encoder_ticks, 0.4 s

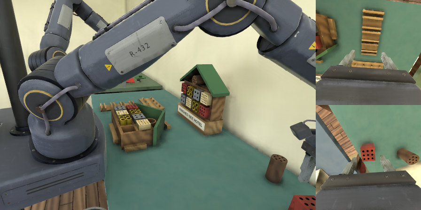R joints 34 47 -2 58 -16 64 1, 512 -548 902, 0 0 -100, 51 86 0, 72. L joints 37 25 18 100 -33 53 -11, 426 393 939, 0 0 -100, 17 99 0, 80. Torso joints 542. Base. Camera 41 -607 1201, 51 79 -35, 85 -53 4
2435,2587,2026,2703,1864,2778,2059,72,2470,2338,2252,3187,1668,2650,1921,80,542,0,0,2048

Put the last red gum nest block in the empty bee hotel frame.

2441,2605,2024,2706,1864,2755,2059,72,2470,2338,2253,3187,1668,2650,1921,80,542,0,0,2048
